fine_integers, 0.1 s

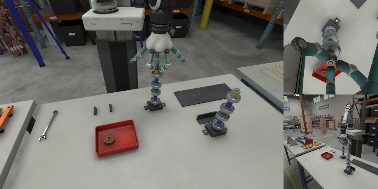R 454 300 241, 0 0 -100, 100 4 0, 20, tips 0 -19 132, 113 -36 129, 11 14 133, -11 14 132, -110 -36 132. Base. Camera 999 274 575, -74 -6 -67, -7 100 -1
45368,30000,24057,21716,22664,38,2029,0,-1865,13217,11262,-3620,12915,1094,1441,13253,-1053,1423,13206,-10978,-3581,13198,0,0,0

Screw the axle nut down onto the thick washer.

45297,29966,24047,16066,26976,25,2043,0,-1871,13211,11272,-3616,12906,1101,1439,13263,-1054,1438,13201,-11250,-3677,12922,1,-1,0
